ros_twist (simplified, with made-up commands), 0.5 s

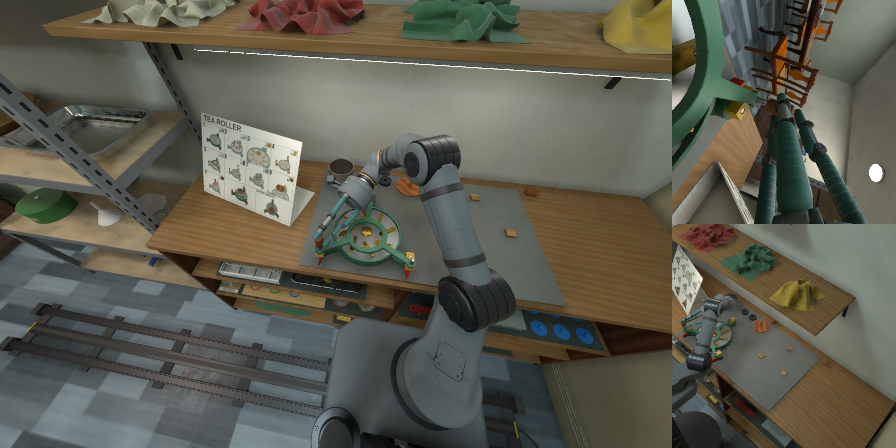R 350 291 128, -80 49 -35, -60 -62 51, 30. Base. Camera 12 182 675, 58 11 -81, 18 -98 0

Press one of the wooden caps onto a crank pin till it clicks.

twist: {linear: {x: -0.003, y: 0.000, z: -0.019}, angular: {x: 0.00, y: -0.01, z: 0.00}}
gripper: {position: 0.018}
cmd_vel: {linear: {x: 0.000, y: 0.000}, angular: {z: 0.000}}
